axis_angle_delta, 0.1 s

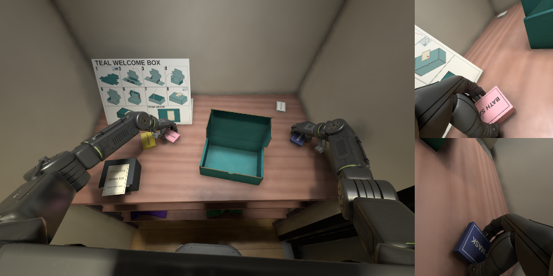R 622 -399 844, 21 -20 -96, 71 71 0, 51, tips 12 8 104, 18 71 105, 3 73 105, -11 69 102, -23 68 92. L 604 202 843, -6 -9 -99, -84 54 0, 51, tips 13 -11 104, 17 -79 107, 3 -70 105, -11 -71 102, -22 -70 93. Base. Head 3 54. Camera 129 3 1504, 58 3 -82, 5 -100 0

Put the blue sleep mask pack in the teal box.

right position: -1.8 0.7 4.4; rotation: 0.52 -0.34 -0.78 2.0; gripper: 3.7; thumb: 0.0 1.2 -0.1; index: 0.0 -0.7 0.0; middle: 0.0 -0.3 -0.1; ring: 0.0 -0.1 0.0; little: 0.0 0.0 0.0
left position: -1.6 -0.7 4.9; rotation: -0.11 -0.91 0.39 3.3; gripper: 3.6; thumb: -0.1 -0.8 0.0; middle: 0.1 0.9 -0.1; ring: 0.0 0.2 0.0; little: -0.1 -0.2 -0.1
base: 0.0 0.0 0.0
